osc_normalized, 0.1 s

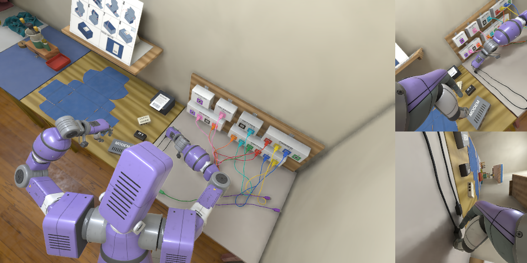R 680 -85 17, 65 -24 -72, 34 94 0, 16, tips 15 25 124, 15 68 125, 7 44 74, -10 40 66. L 459 220 264, 0 -1 -100, -82 57 -1, 15, tips 15 -25 124, 15 -68 125, 6 -43 75, -10 -40 67. Base. Camera -22 -173 1251, 51 -3 -86, 11 -99 10

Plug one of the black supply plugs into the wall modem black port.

[-0.008, -0.001, -0.013, 0.000, 0.000, 0.028, 0.67, 0.000, 0.000, 0.000, 0.000, 0.000, 0.000, 0.000, 0.000, 0.000, 0.000, 0.000, 0.000, 0.000, 0.000, 0.000, 0.000, 0.000, 0.000, 0.67, 0.000, 0.000, 0.000, 0.000, 0.000, 0.000, 0.000, 0.000, 0.000, 0.000, 0.000, 0.000, 0.000, 0.000, 0.000]
